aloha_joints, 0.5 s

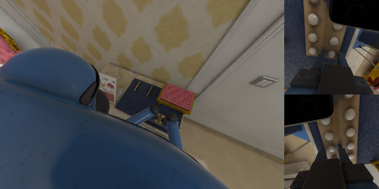R joints -35 -4 90 -1 -86 -63, 357 -44 47, 0 0 -100, 99 14 0, 42. L joints -25 -12 97 0 -84 -57, 338 88 47, 0 0 -100, -99 -14 0, 42. Torso joints 830. Base. Camera 98 15 941, 39 29 -87, 57 -82 -2
[-0.431, -0.208, 1.694, 0.007, -1.473, -1.001, 0.45, -0.606, -0.068, 1.566, -0.016, -1.499, -1.106, 0.44, 0.830, 0.000, 0.000, 0.000]

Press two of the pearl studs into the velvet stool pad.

[-0.431, -0.207, 1.694, 0.005, -1.475, -1.000, 0.02, -0.603, -0.070, 1.569, -0.013, -1.499, -1.109, 0.00, 0.830, 0.000, 0.000, 0.000]
